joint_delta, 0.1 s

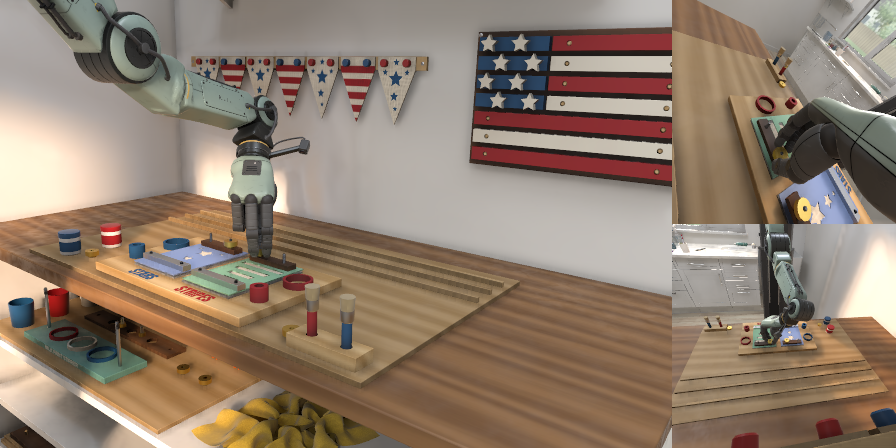R joints -32 40 37 -21 -109 146, 564 194 66, -1 -3 -100, -43 -90 4, 19, tips 19 36 149, 31 73 150, 8 75 150, -14 51 67. Torso joints 780. Base. Camera 192 -825 380, 45 86 -24, 89 -45 2

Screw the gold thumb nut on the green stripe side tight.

R502508485505503510501t501500500i500501500m499500500r501499500 B500500500
